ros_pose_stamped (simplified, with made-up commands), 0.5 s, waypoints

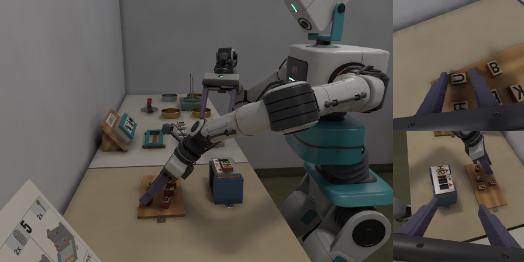R 390 -58 207, 17 65 -74, 97 -26 0, 86. L 595 183 40, 63 -12 -77, -18 -98 0, 46. Base. Camera 456 997 505, 0 -95 -31, -100 0 0
right_pose: {position: {x: 0.3895, y: -0.0585, z: 0.2067}, orientation: {x: -0.741, y: -0.567, z: -0.284, w: 0.219}}
right_gripper: {position: 0.0856}
left_pose: {position: {x: 0.5951, y: 0.1831, z: 0.0397}, orientation: {x: 0.937, y: -0.086, z: 0.338, w: 0.033}}
left_gripper: {position: 0.0458}
base: {forward: 0.0000, left: 0.0000, turn_left: 0.000}

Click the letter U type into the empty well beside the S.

right_pose: {position: {x: 0.3896, y: -0.0584, z: 0.2066}, orientation: {x: -0.741, y: -0.567, z: -0.284, w: 0.219}}
left_pose: {position: {x: 0.5945, y: 0.1827, z: 0.0465}, orientation: {x: 0.938, y: -0.087, z: 0.335, w: 0.029}}
left_gripper: {position: 0.0138}
base: {forward: -0.0002, left: 0.0000, turn_left: 0.000}
